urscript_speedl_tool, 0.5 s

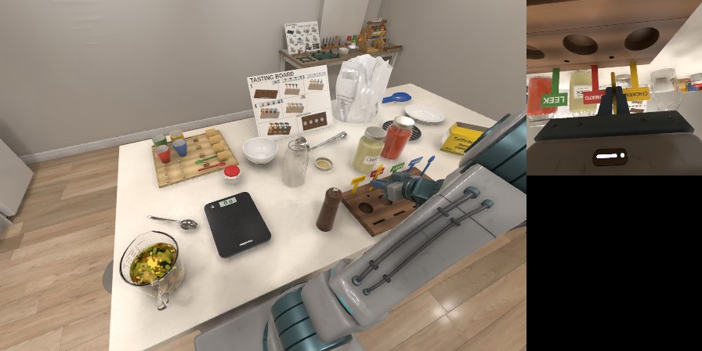R 382 547 530, -33 57 75, -92 0 -40, 7. Base. Head -24 44. Camera 643, 0 69 72, 100 0 0

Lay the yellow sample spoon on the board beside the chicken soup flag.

speedl(in_tool([0.031, -0.003, 0.018, 0.01, -0.01, 0.02]), a=5)
rq_move(255)
set_base([0.000, 0.000, 0.000])
set_head([0.00, 0.00])
